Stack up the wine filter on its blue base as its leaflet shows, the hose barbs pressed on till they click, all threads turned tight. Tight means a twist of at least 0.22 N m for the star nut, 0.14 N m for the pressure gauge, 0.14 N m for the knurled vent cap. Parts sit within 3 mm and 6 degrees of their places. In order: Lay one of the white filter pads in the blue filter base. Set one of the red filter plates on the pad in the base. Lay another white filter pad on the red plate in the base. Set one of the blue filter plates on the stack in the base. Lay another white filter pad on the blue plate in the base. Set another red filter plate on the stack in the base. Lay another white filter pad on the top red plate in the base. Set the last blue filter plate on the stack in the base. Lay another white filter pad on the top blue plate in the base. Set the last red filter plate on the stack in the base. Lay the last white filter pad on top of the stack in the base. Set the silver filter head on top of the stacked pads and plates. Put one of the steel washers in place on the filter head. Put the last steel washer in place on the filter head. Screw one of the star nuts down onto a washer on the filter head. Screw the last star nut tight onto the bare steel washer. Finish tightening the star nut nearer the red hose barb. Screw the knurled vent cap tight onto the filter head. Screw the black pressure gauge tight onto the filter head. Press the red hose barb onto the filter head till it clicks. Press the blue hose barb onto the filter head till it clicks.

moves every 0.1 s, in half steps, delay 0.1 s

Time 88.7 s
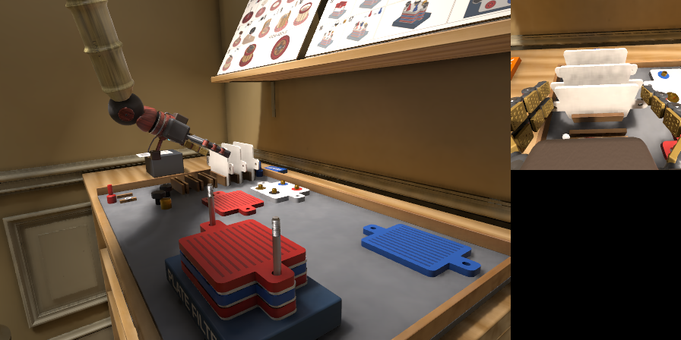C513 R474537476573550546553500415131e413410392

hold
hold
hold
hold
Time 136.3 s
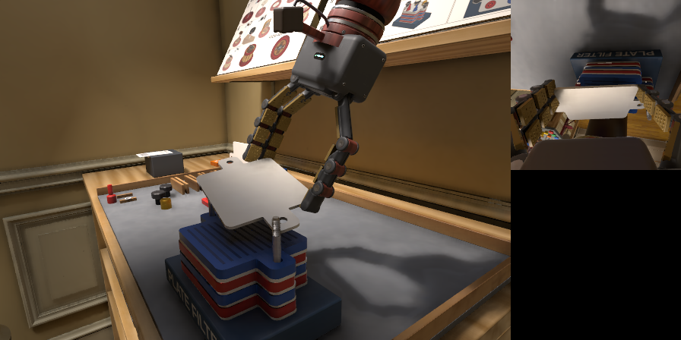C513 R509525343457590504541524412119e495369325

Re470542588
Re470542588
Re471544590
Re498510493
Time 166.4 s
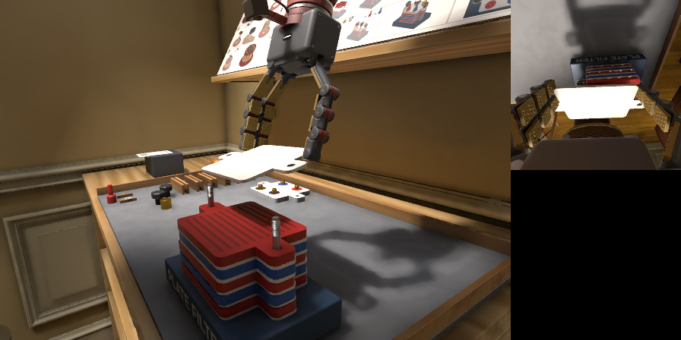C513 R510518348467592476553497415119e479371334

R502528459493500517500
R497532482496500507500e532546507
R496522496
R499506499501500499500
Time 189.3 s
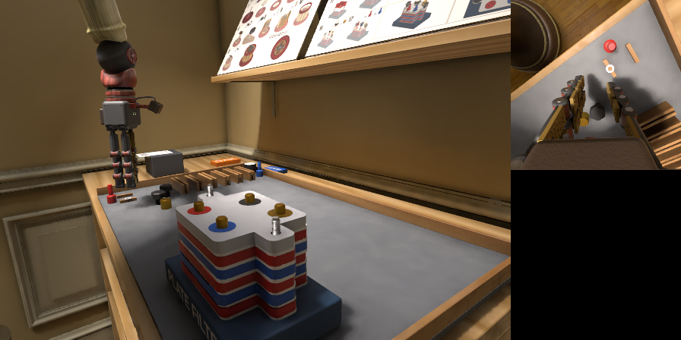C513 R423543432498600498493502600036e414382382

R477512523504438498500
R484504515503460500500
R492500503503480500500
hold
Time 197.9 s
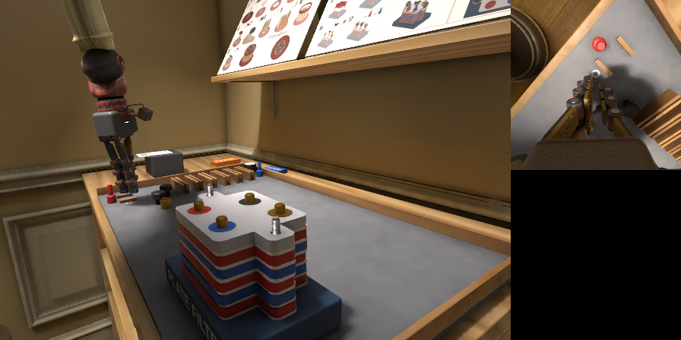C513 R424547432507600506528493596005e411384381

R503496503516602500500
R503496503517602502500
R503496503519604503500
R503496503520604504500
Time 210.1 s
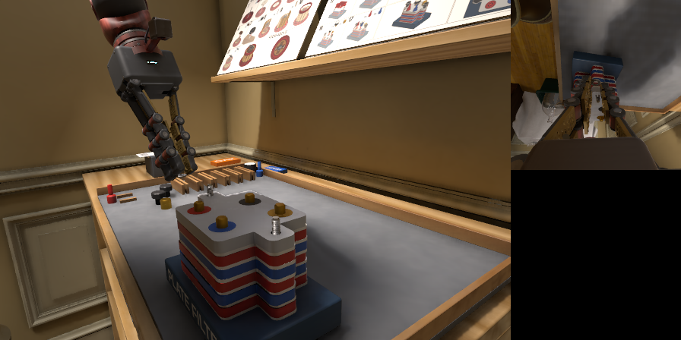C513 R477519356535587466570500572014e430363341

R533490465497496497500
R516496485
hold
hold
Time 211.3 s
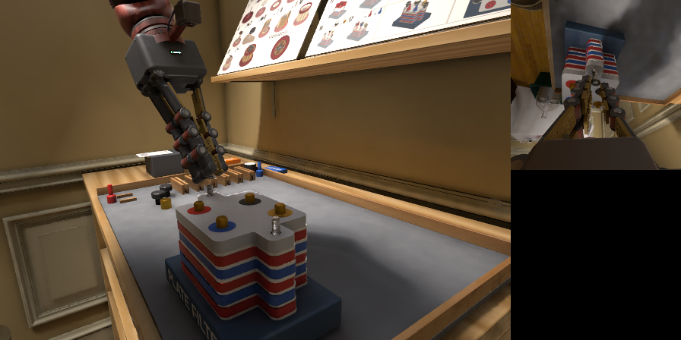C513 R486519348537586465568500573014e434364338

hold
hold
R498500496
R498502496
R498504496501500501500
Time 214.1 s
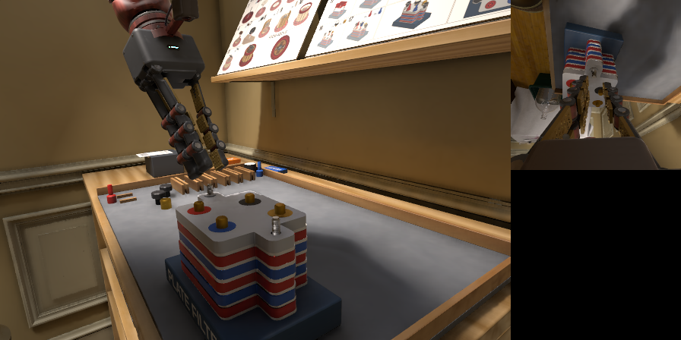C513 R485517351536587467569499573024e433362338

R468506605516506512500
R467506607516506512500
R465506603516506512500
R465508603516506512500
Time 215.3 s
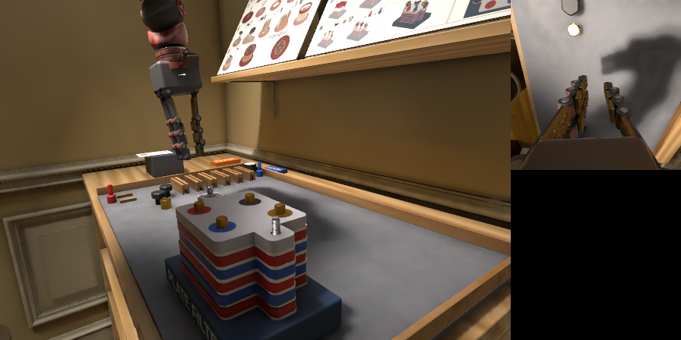C513 R465525418510599495578495562026e431373365

R466526601515506513500
R466526601516506512500
R466528601516506512500
R468530600516506515500
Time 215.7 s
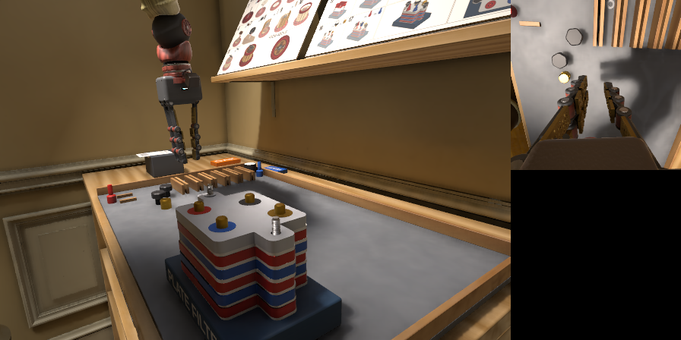C513 R460531437503600503581496559026e431381372

R468532600516504515500
R470532594515504513500
R471530590513506512500
R472528582513506512500
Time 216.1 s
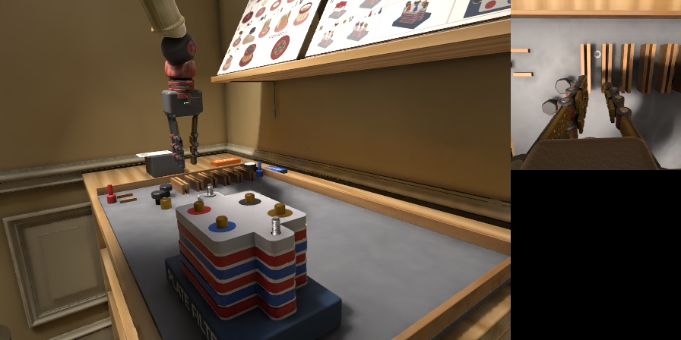C513 R454537458494599512583498556026e431393380

R472526577513504509500
R478520558512504508500
R485514541507502507500
R493504520504502504500
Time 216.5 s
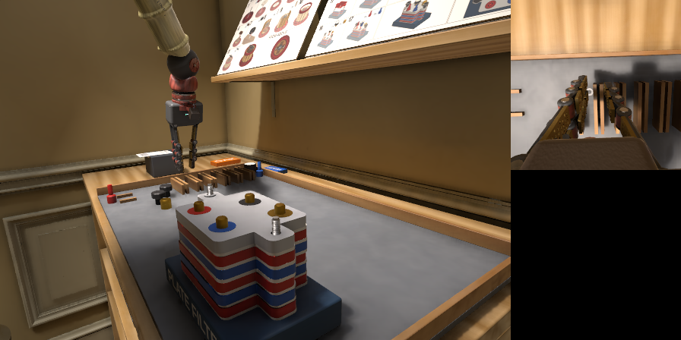C513 R449543474488597520585500553026e430405385

hold
hold
hold
R501514496
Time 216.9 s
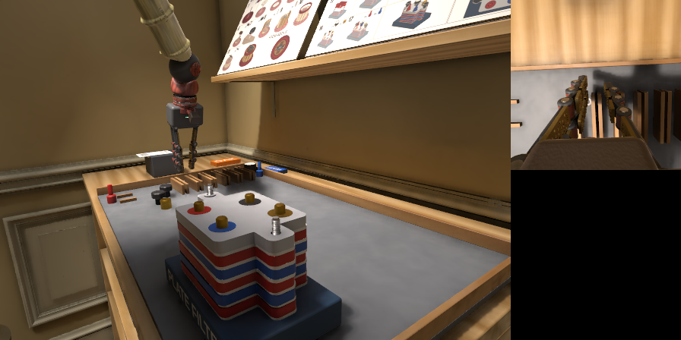C513 R448544477486597521585500552026e430408386

R501532496
R499542492
R498532496503498500500
R498520496
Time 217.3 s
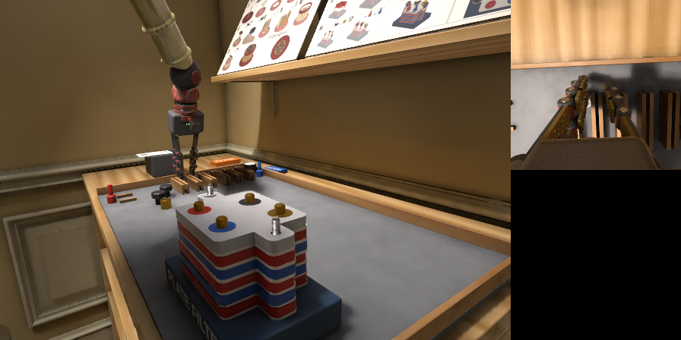C513 R448550476486597521585501552026e431412387

R500512494
hold
hold
hold
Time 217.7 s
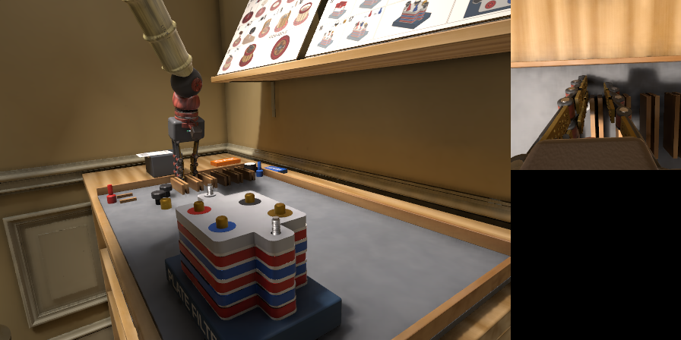C513 R448554476486596522585500553026e431415387

hold
R501498493
R504498490
R506498484
R506498484
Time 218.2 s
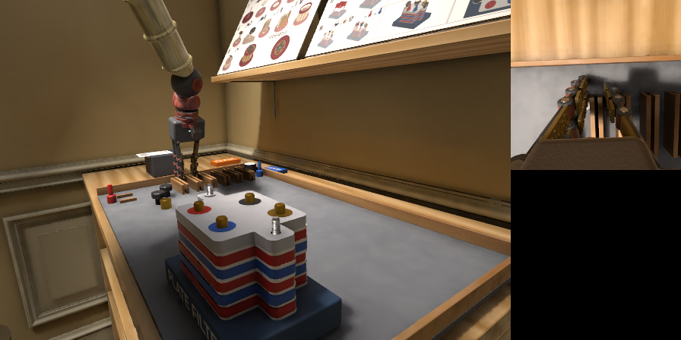C513 R449554476486596522585500553026e431415387

R506498484
R505498486
R505498486
R505498486
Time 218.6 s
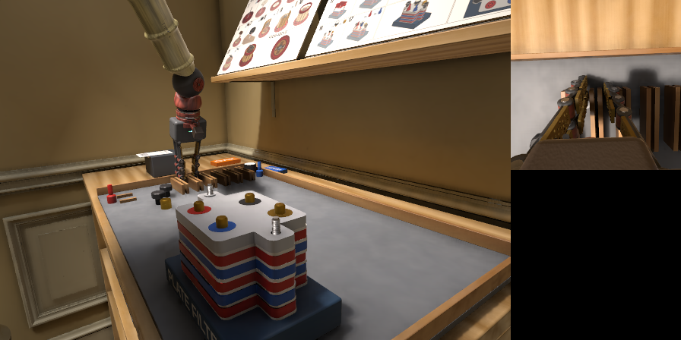C513 R450554474486596522585500553026e432414386

R505498486
R505498486
R503498487
R505498486
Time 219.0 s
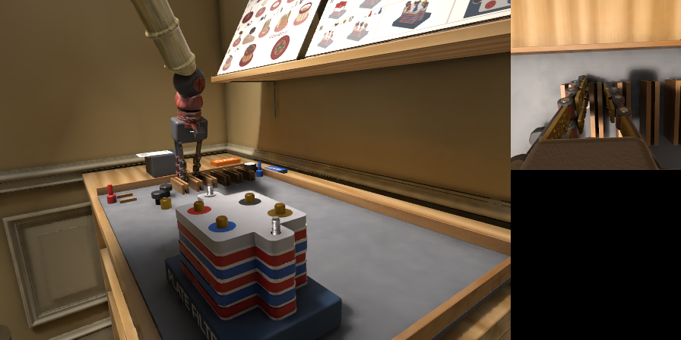C513 R451554471486597522585500553026e433413385

R506498487
R506498487
R506498487
R505498486
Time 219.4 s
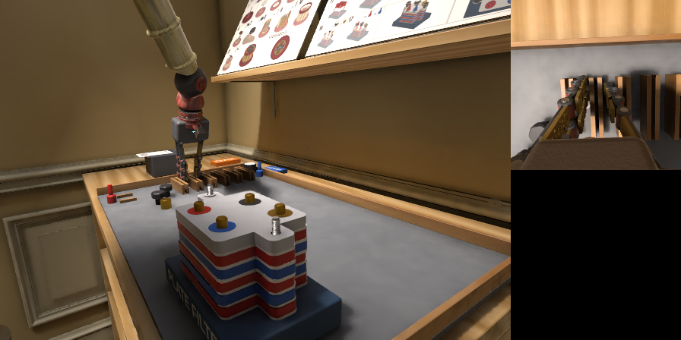C513 R452554470486596522585500553026e434412384

R505498486
R506498487
R506498487
R505498486
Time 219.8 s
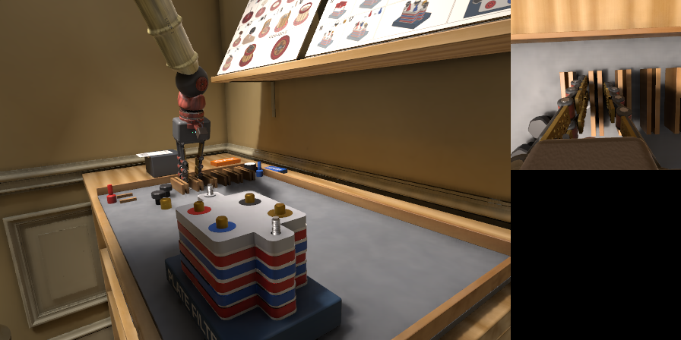C513 R454554467486596522585500553026e435411384

R505498486
R505498486
R506498487
R505498488
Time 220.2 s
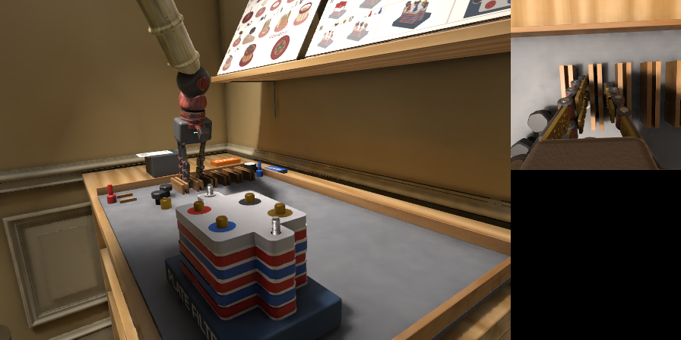C513 R455554465486596522585500553026e436410383

R505498488
R505498486
R505498486
R505498486
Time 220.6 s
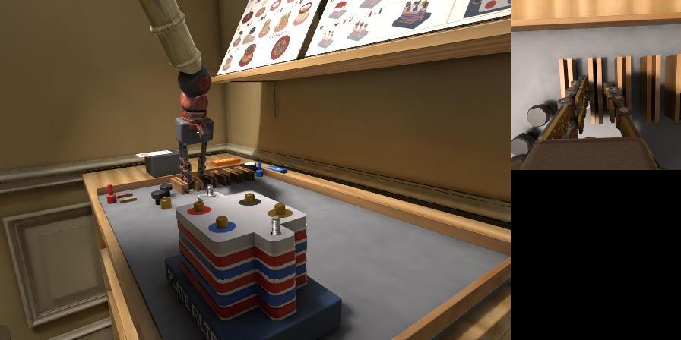C513 R456554463486596522585500553026e437409381

R506498487
R506498487
R505498488
R503498487
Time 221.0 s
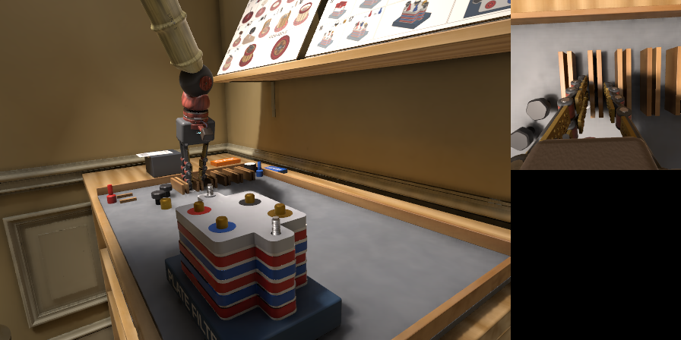C513 R458554461486596522585500553026e438409381

R503498487
R506498487
R506498487
R506498487
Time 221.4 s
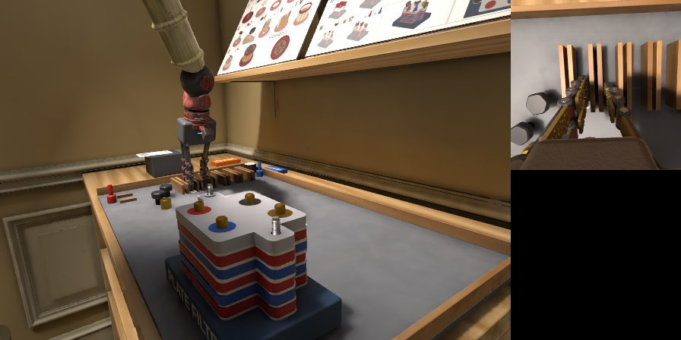C513 R459554459486597522585500553026e438408380

R506498487
R506498487
R505498488
R505498488
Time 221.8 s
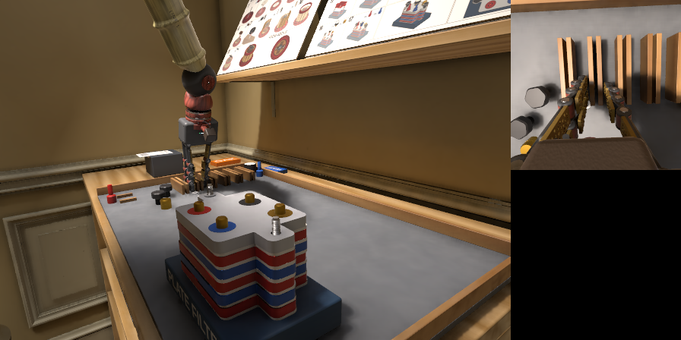C513 R460554457486596522585500553026e439407379

R506498487
R505498486
R503498487
R503498487
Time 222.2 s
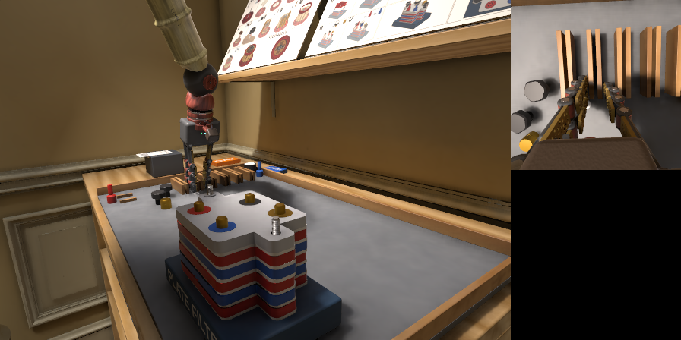C513 R461554455486596522585500553026e440406378

R506498487
R506498487
R506498487
R506498487
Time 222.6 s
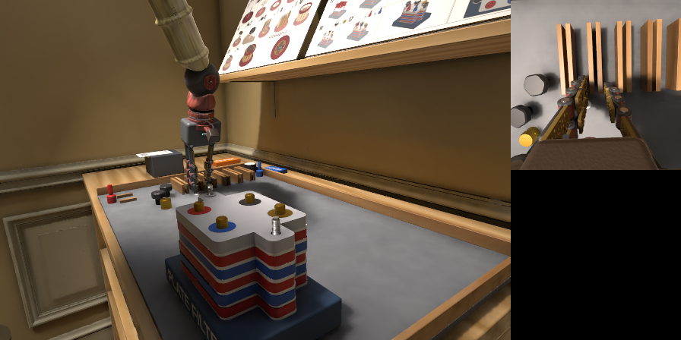C513 R462554453486596522585500553026e441406377

R506498487
R506498487
R503498487
R503498487
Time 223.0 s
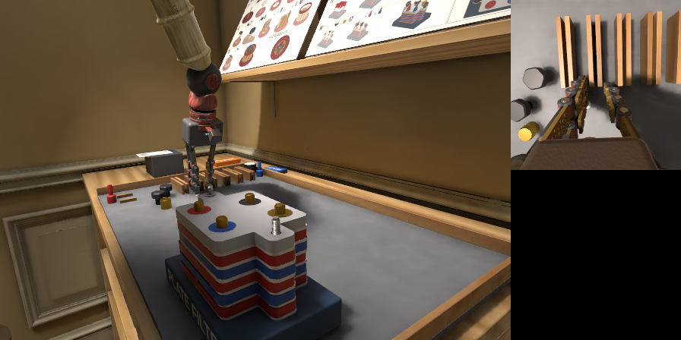C513 R464554451486596522585500553026e442405376

R503498487
R505498488
R504498490
hold
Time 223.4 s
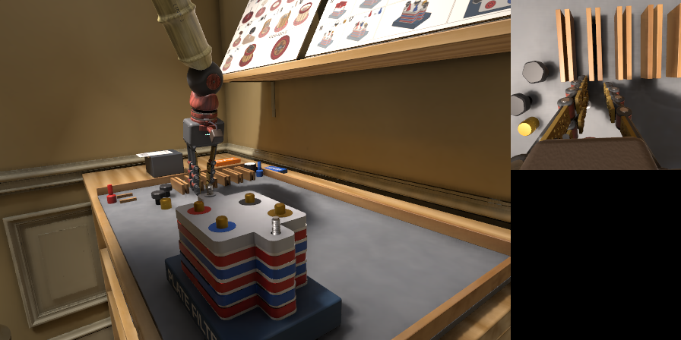C513 R465554449486596522585500553026e442405375

hold
hold
hold
R499490499
R497480500500502500481
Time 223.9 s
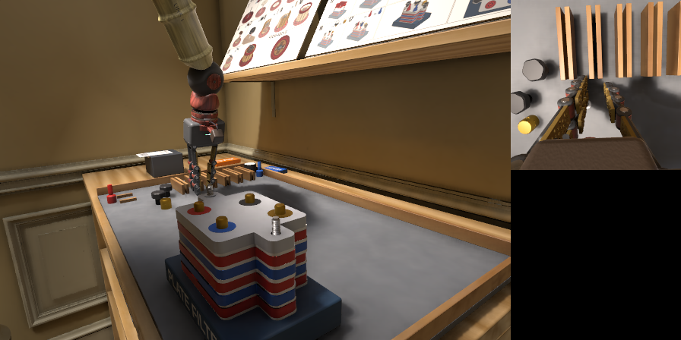C513 R465554449486597522585500553026e443405375

R499462501497514500500e493488502
R501454499490532502500
R501460493483556504500
R502470491478578504500
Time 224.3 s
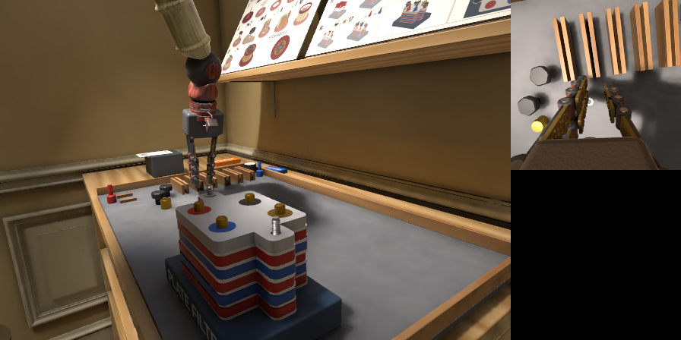C513 R465547449488597520592503539024e441400374

R502484491476588503500
R504492493477592501500
R502500491479592500500
R501506490481592497500
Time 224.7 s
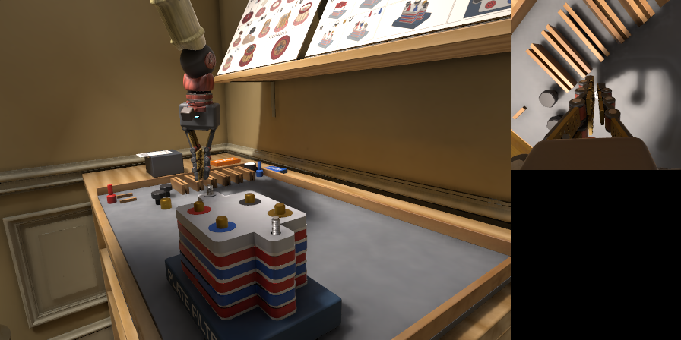C513 R466545447495599509597507478004e439397378

R499510492486580495500
R501512493488562495500
R500508494493538496500
hold
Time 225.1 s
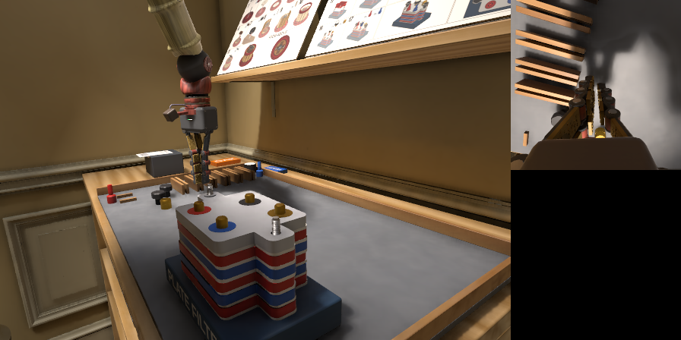C513 R466548446500600500573500431004e437400381

hold
hold
R500498497
R500510497
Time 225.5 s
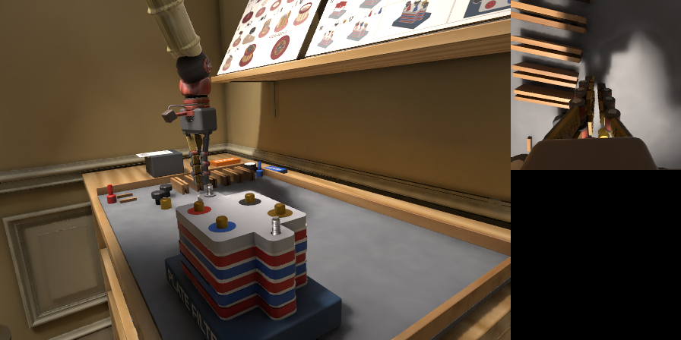C513 R466548446500600500572500430004e437400382

R498522496
R498528496500502500500
R498524496
R498516496
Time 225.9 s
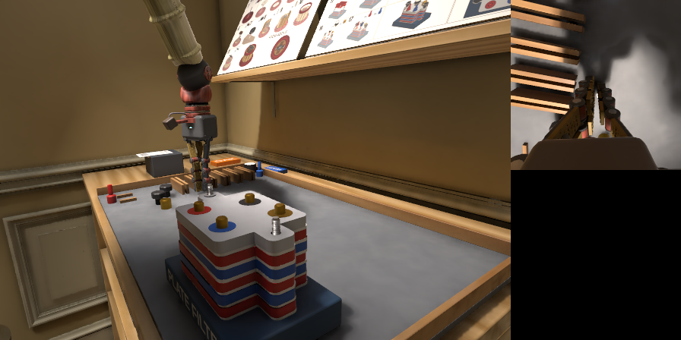C513 R466554446500600499571499430004e437405383

R498510496
R498504496
R500500497
hold
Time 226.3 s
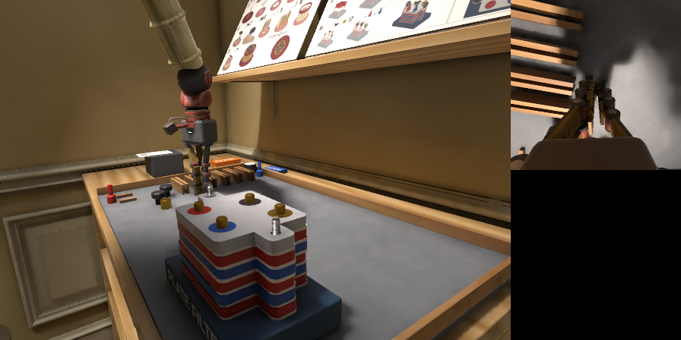C513 R466556446500600500571500430004e438406383

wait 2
R500498497
R497498492500494500500
R492498488500488500500
R489498482500484500500
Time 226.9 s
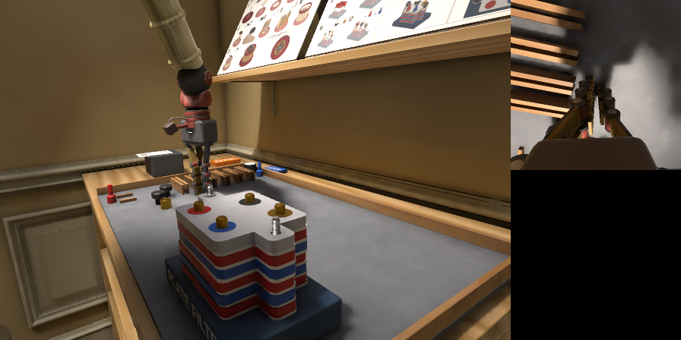C513 R466556446500600500573500431004e438406383

R486498480500482500500
R487498478500480500500
R488498481500478500500
R489498482500476500500
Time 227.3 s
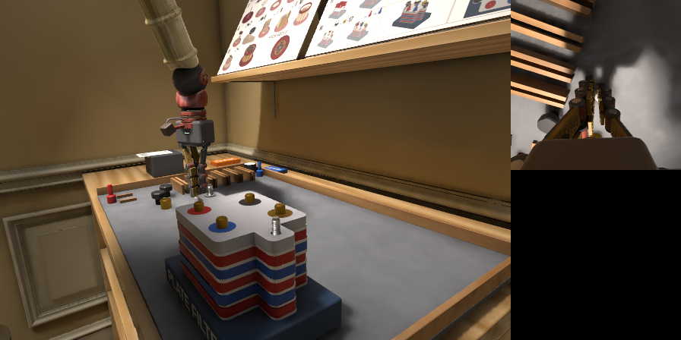C513 R464556443500600500581500442004e437404382

R489498482500474500500
R489498479500474500500
R490498481500476500500
R492498479500476500500
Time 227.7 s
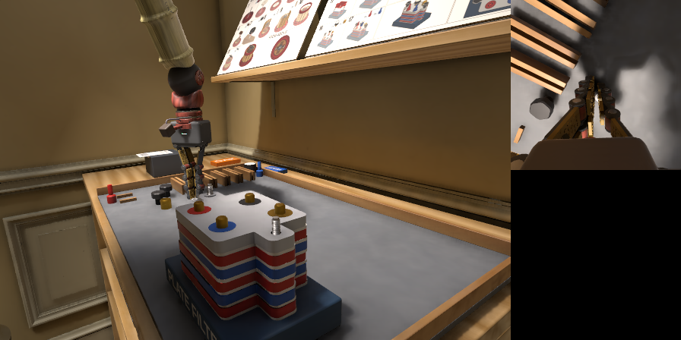C513 R462556440500600500590500457004e436402381

R493498481500478500500
R493498481500480500500
R495498482500480500500
R494498479500482500500
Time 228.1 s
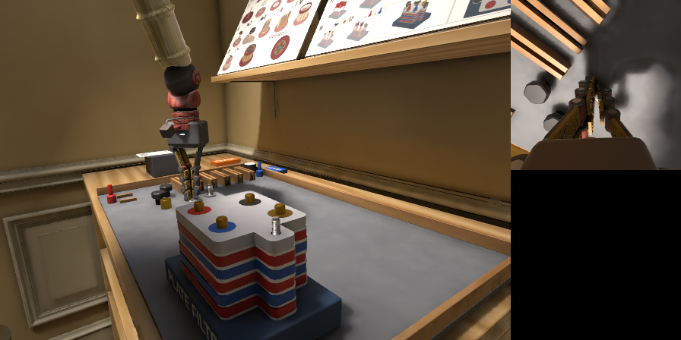C513 R461556437500600501596500471004e436400380

R496498480500486500500
R496498480500490500500
R496498480499492499500
R499498480499494499500
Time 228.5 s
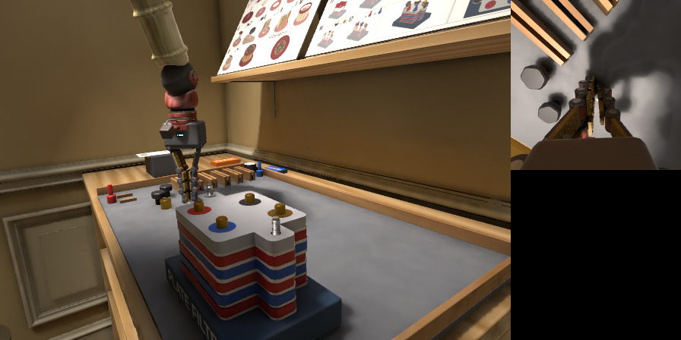C513 R460556433500600501598500481004e436398379

R499498480500496500500
R500498482
R500498482500502500500
R500498482500506500500
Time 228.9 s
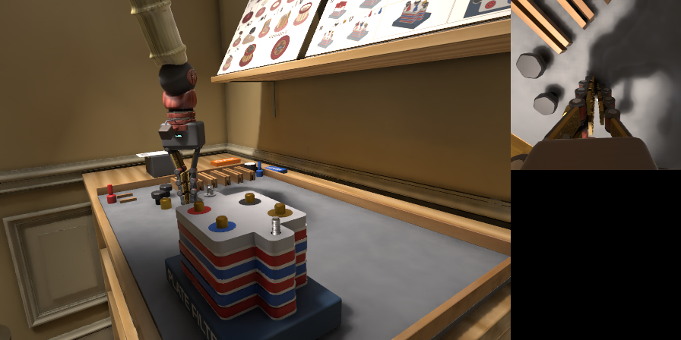C513 R460556430500600501599500483004e436397378

R499498480500510500500
R499498480500512500500
R500498482499516499500
R500498482499520499500
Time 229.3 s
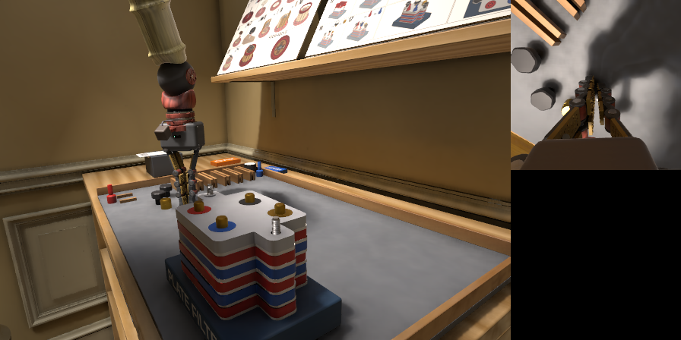C513 R460556427500600500597500476004e436396377

R500498482500522500500
R502498480500524500500
R502498480500528500500
R500498482500530500500
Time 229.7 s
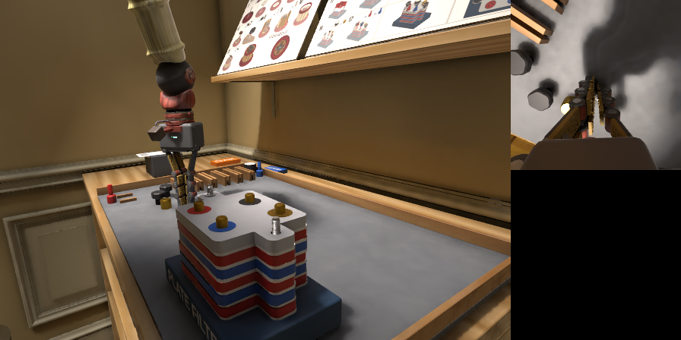C513 R460556424500600500592500461004e437395376

R499498480500530500500
R497498482500530500500
R497498482500530500500
R496498483500530500500
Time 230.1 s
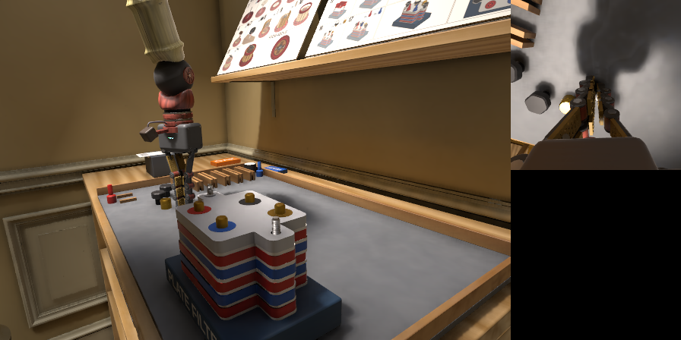C513 R460556420500600500581500442003e437394375

R495498482500530500500
R493498481500530500500
R492498482500528500500
R491498484500524500500
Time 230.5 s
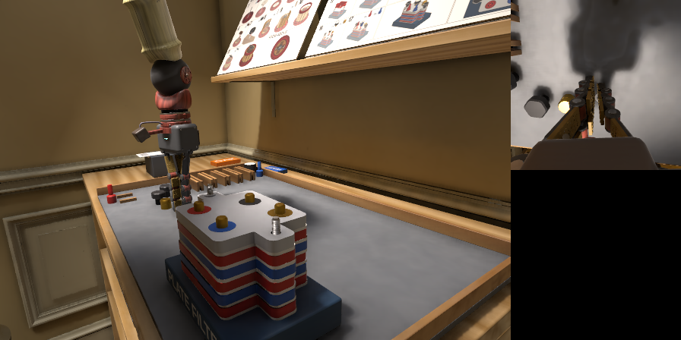C513 R459556417500600500567500426004e437393374

R491498486500522500500
R494498489500514500500
hold
hold
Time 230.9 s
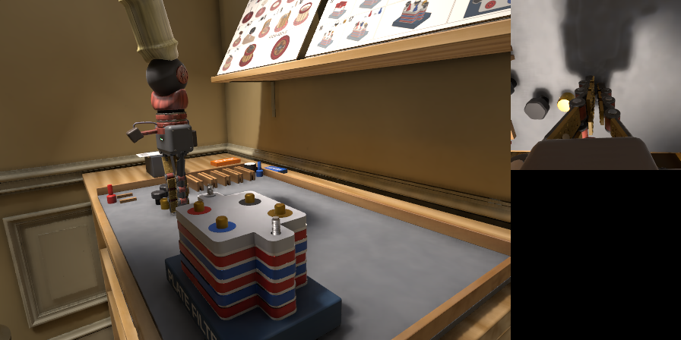C513 R458556415500600500557500418003e437392373

hold
R495496493500508500500
R492496491500516500500
R491496486500518500500
